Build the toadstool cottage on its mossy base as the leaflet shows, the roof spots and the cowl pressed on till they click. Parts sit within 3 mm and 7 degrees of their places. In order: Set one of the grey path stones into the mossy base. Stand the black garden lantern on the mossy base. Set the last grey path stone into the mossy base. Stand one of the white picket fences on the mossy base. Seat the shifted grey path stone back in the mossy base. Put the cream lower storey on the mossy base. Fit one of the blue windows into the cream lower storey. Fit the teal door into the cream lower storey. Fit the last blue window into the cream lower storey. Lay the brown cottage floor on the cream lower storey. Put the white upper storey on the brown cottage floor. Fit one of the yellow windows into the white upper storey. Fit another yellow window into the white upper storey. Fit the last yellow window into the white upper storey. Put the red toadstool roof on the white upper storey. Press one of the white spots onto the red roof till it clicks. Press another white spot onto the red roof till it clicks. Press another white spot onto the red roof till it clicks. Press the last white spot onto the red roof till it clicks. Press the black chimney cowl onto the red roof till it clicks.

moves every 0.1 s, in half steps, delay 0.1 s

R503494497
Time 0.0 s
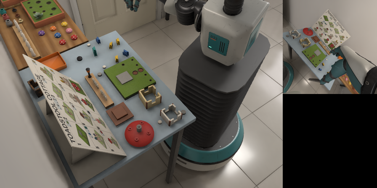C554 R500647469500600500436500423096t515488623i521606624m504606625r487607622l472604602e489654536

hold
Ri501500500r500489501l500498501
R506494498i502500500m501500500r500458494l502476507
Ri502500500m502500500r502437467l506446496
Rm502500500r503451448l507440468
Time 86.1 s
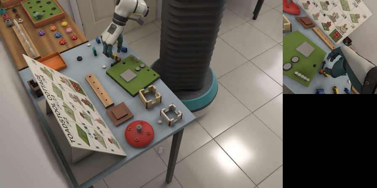C554 R466704458500600500432500427028t515525624i524569625m506569625r490541566l478539560e485678553

B486488514
B491492508
hold
hold
hold
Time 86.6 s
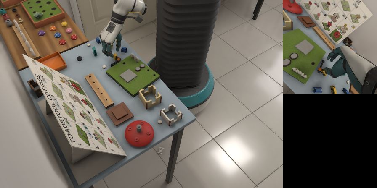C554 R466704459500600500434500425028t515525624i524569625m506569625r490541566l478539560e480678555

hold
hold
hold
hold
hold
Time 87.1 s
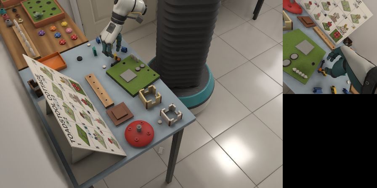C554 R466704459500600500434500425028t515525624i524569625m506569625r490541566l478539560e480678556

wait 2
Rt500496501i499506501m500497498
Rt500485502i498518502m499484486
Rt500472501i496529501m499477469
Rt500469498i495529497m500480461
Rt500478497i493518496m501493470
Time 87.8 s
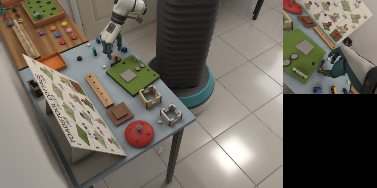C554 R466704459500600500434500425039t515515626i522582627m505557615r490541566l478539560e480678556

Rm501500483
Rm501500492
Rm500499496
R503500500t500505501i500490502
R502512499t500511501m500500499
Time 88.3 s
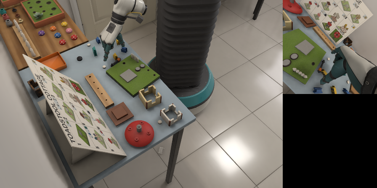C554 R466704459500600500434500425072t515488623i515606624m506544575r490541566l478539560e480678556

R502526499t500508501i500492501
R502534499t500506500i500496500
R502534499t500503501i500497501m500500499
R502532499t500508501i500492501m500500497r500500498l501500498
R503530500t500501500i500500499m500500501r500499500l501500500
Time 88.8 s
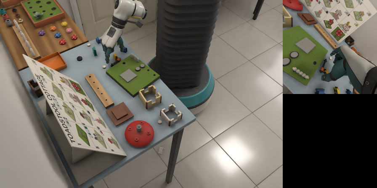C554 R466710459500600500434500425054t515499625i515594626m506544574r490541566l478539560e483680556

R503524500i500502499m500500501r500500501
R503520500r500500501l500500501
hold
Rt500499500
hold
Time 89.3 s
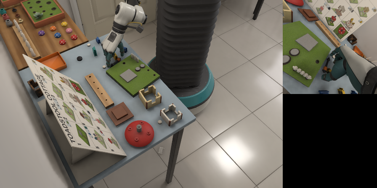C554 R466716459500600500434500425053t515500625i515593625m506544574r490540566l479539559e485681557

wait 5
R502504499
R500512497
R502516499
R502512499
hold
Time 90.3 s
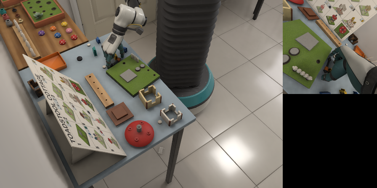C554 R466719458500600500434500425054t515500625i515593625m506544574r490540566l479539560e486681557

hold
hold
Rt500504500i500495497
hold
Rt500503499i500493493
Rt500504497i500495493
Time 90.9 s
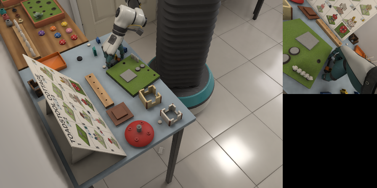C554 R466719458500600500434500425049t515502625i515588623m506544574r490540566l479539560e487681557

Rt500505494i500496492
Rt500505493i500496492
Rt500504494i501496493
Rt500505491i501495494
Rt500505492i501495497
